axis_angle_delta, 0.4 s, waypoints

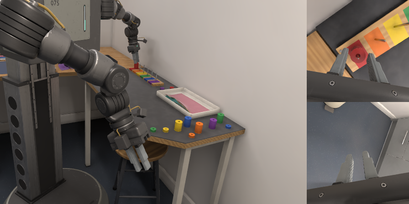R 608 -177 91, 52 5 -85, 84 10 53, 21. L -99 826 69, 25 7 -97, 26 -97 0, 40. Base. Camera 918 -718 563, -44 81 -40, 85 51 10

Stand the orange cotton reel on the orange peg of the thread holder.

right position: 0.0 0.0 0.0
left position: 0.0 -0.1 3.4; rotation: -0.60 -0.77 -0.22 0.1
base: 0.0 0.0 0.0
